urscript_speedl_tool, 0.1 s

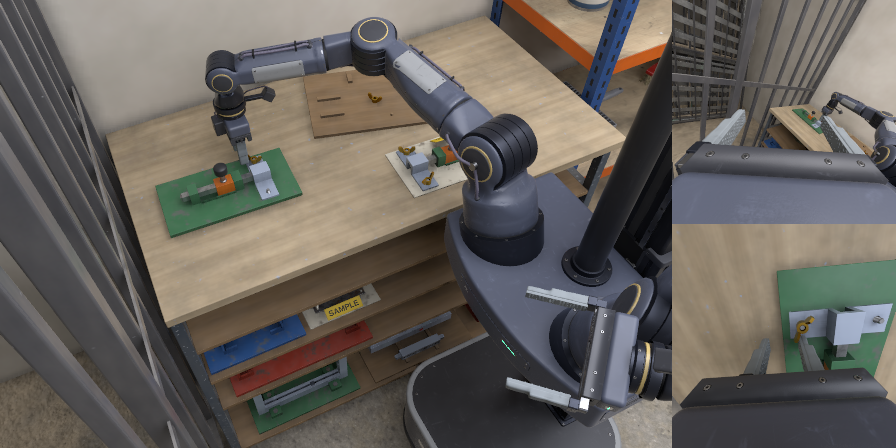R -264 969 1024, 0 100 -1, 38 -1 -92, 40. L 209 692 376, -93 7 36, 33 -29 90, 110. Base. Camera 1003, -3 77 64, 100 4 0

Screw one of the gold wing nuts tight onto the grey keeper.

speedl(in_tool([0.069, -0.043, 0.004, 0.00, 0.00, 0.00]), a=5) # right
rq_move(163) # right
speedl(in_tool([0.000, 0.000, 0.000, 0.00, 0.00, 0.00]), a=5) # left
rq_move(0) # left
set_base([0.000, 0.000, 0.00])
